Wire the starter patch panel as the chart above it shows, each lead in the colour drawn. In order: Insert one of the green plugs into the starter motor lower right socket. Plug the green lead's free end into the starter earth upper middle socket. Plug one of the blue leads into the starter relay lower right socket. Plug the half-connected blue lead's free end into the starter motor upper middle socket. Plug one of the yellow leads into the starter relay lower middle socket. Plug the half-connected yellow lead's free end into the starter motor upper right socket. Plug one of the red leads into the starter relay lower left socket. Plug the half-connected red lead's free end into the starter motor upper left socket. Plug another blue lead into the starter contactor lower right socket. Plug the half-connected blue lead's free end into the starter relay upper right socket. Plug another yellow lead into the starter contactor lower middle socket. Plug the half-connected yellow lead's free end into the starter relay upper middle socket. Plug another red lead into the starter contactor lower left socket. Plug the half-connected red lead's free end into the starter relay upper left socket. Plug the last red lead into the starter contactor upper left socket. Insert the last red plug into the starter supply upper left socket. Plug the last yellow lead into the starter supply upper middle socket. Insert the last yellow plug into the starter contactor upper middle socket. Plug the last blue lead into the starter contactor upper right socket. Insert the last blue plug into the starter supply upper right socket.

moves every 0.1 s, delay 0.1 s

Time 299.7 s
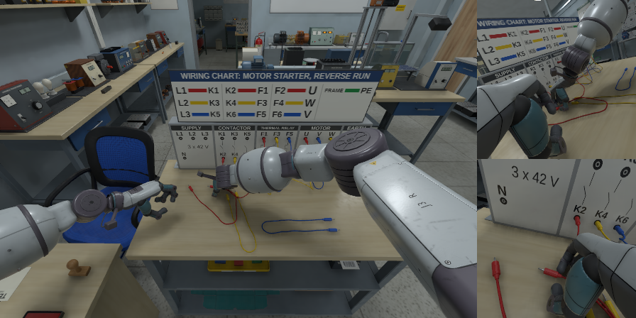C538 R470683419470595506522500598012t524536633i526582635m508554593e561572333 L431656369545588518448542426013t524465633i526418636m509445593e335590248 E500538

R496493507m501500500
R496501507
R497507505
R499509502
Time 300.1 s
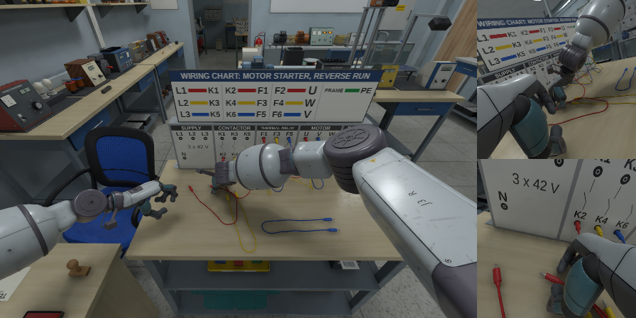C538 R469681421470595506522500598012t524535633i526582635m509554593e559571333 L431656369545588518448542426013t524465633i526418636m509445593e335590248 E500538

R500506500
R501503500
Rm499500500
R500502500
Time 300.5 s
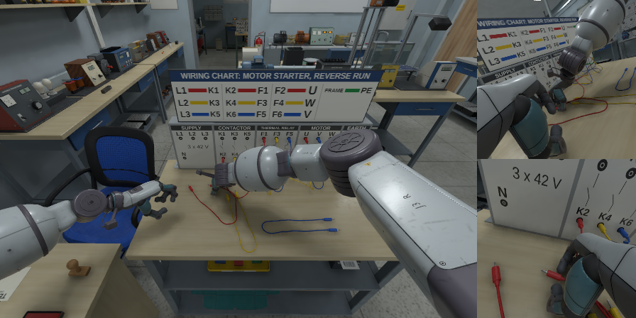C538 R469684422470595506522500598012t524535633i526582635m509554593e558573333 L431656369545588518448542426013t524465633i526418636m509445593e335590248 E500538

hold
Rm500501500
R500501501
R501501505
